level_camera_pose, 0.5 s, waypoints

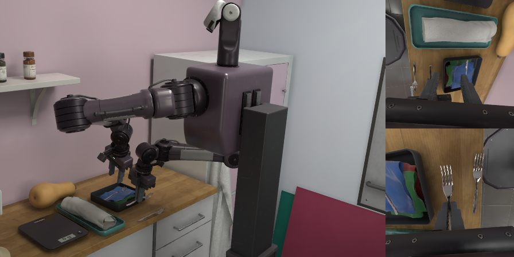R -176 759 1577, -13 99 10, 76 16 -63, 5. L -257 634 1501, -16 92 35, -74 -35 58, 40. Base. Camera 1708, 2 27 96, 100 -6 0
R456690644487599510576516437005 L436659625484592535426465558040 B500500500

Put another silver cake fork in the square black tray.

R435689665488599509579515441005
